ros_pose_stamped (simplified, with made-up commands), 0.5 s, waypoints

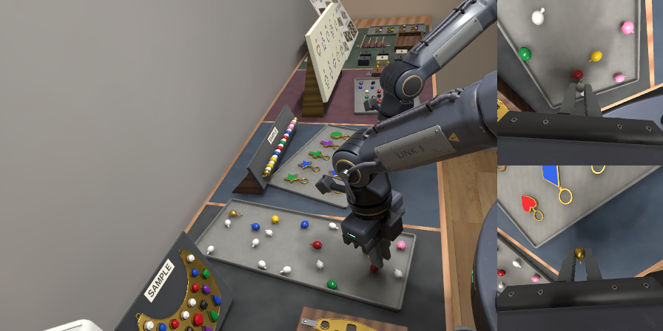R 390 -53 891, 10 15 -98, -56 -81 -18, 15. L 328 193 891, -13 -11 -99, -31 -94 14, 12. Base. Camera 205 719 1440, 49 -69 -53, -85 -50 -14
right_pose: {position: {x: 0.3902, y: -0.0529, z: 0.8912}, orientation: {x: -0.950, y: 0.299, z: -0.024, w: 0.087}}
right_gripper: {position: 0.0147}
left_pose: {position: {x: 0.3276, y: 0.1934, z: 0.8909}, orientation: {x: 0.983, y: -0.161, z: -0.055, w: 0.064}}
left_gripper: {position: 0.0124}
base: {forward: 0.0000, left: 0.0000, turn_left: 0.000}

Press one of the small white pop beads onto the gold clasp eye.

right_pose: {position: {x: 0.4080, y: -0.0391, z: 0.8913}, orientation: {x: -0.986, y: -0.048, z: -0.089, w: 0.129}}
right_gripper: {position: 0.0000}
left_pose: {position: {x: 0.3595, y: 0.1438, z: 0.8917}, orientation: {x: 0.963, y: -0.193, z: -0.080, w: 0.171}}
left_gripper: {position: 0.0005}
